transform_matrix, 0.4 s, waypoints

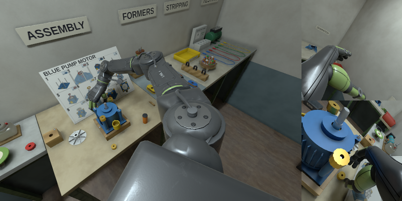R 510 -392 881, 2 8 -100, 18 98 8, 35, tips 15 22 124, 24 72 125, 7 71 125, -10 40 66, -21 39 59. L 433 335 1411, 95 -26 -16, -30 -91 -29, 96, tips 15 12 123, 21 -106 124, 4 -106 125, -13 -107 122, -28 -104 102. Base. Head -65 45. Camera 56 -74 1428, 30 -64 -71, -91 -43 0
right matrix: -0.983 0.181 0.019 0.510 0.182 0.980 0.079 -0.392 -0.004 0.081 -0.997 0.881; gripper: 0.035; thumb: 0.015 0.022 0.124; index: 0.024 0.072 0.125; middle: 0.007 0.071 0.125; ring: -0.010 0.040 0.066; little: -0.021 0.039 0.059
left matrix: 0.067 -0.300 0.952 0.433 -0.325 -0.908 -0.263 0.335 0.943 -0.291 -0.158 1.411; gripper: 0.096; thumb: 0.015 0.012 0.123; index: 0.021 -0.106 0.124; middle: 0.004 -0.106 0.125; ring: -0.013 -0.107 0.122; little: -0.028 -0.104 0.102
base: 0.000 0.000 0.000
head: -1.131 0.792

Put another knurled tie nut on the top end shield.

right matrix: -0.910 0.414 0.034 0.509 0.415 0.907 0.072 -0.392 -0.001 0.080 -0.997 0.856; middle: 0.007 0.072 0.125; little: -0.022 0.039 0.059
left matrix: 0.066 -0.300 0.952 0.433 -0.324 -0.909 -0.263 0.335 0.944 -0.291 -0.157 1.411
